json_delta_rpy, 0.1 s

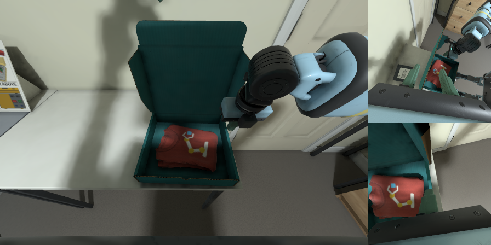R 489 -155 110, 22 0 -98, 2 -100 0, 0. L 593 49 413, 8 -58 -81, -99 -12 -1, 49. Base. Head 0 49. Camera 232 0 423, 66 0 -75, 0 -100 0

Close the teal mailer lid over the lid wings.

{"right": {"position": {"x": -0.8, "y": -0.5, "z": -3.8}, "rotation": {"roll": 0.1, "pitch": 0.3, "yaw": -0.1}}, "left": {"position": {"x": 3.9, "y": -2.2, "z": -0.6}, "rotation": {"roll": 0.2, "pitch": -0.1, "yaw": -1.4}}}
